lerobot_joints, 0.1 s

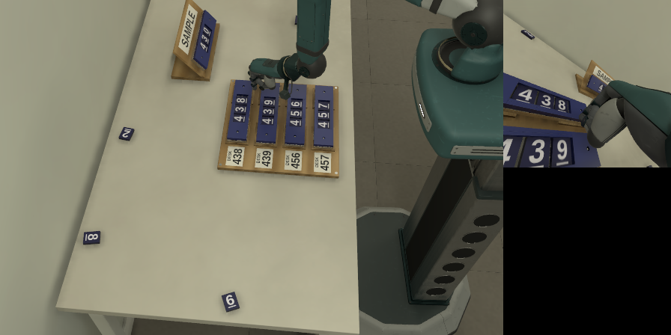R joints 34 76 108 -56 0, 494 -273 839, 22 -15 -96, 81 -53 26, 0, tips 21 44 80, 17 49 125, 6 44 74. Torso joints 838. Base. Camera 473 837 1989, 2 -58 -81, -100 -3 0
{"j1.pos": 33.8, "j2.pos": 76.2, "j3.pos": 108.1, "j4.pos": -56.4, "j5.pos": -0.4, "grip.pos": 0, "thumb_x.pos": 21.1, "thumb_y.pos": 43.8, "thumb_z.pos": 80.4, "index_x.pos": 17.4, "index_y.pos": 48.8, "index_z.pos": 124.9, "middle_x.pos": 6.2, "middle_y.pos": 43.8, "middle_z.pos": 74.3, "t1.pos": 838.3, "forward.pos": 0.0, "left.pos": 0.0, "turn_left.pos": 0.0}

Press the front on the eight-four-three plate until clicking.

{"j1.pos": 32.0, "j2.pos": 77.8, "j3.pos": 101.9, "j4.pos": -51.9, "j5.pos": -0.3, "grip.pos": 0, "thumb_x.pos": 20.9, "thumb_y.pos": 43.8, "thumb_z.pos": 80.1, "index_x.pos": 17.4, "index_y.pos": 47.7, "index_z.pos": 124.9, "middle_x.pos": 6.1, "middle_y.pos": 43.4, "middle_z.pos": 74.6, "t1.pos": 838.6, "forward.pos": -0.1, "left.pos": 0.0, "turn_left.pos": 0.0}
